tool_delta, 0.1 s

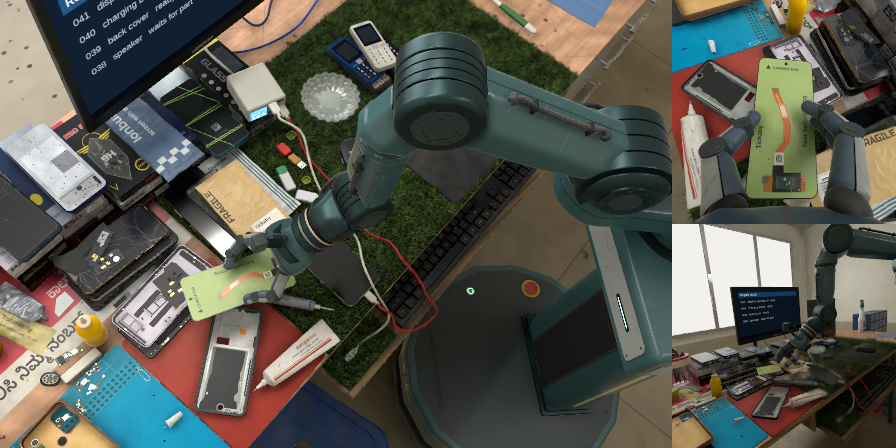R -52 873 336, -69 67 -26, -44 -12 89, 46, tips 0 -31 122, 10 24 122, -10 34 124. Camera 955, 9 89 44, 100 -10 0

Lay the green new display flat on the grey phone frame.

R507479512520503483485t500506499i500501500m500490499
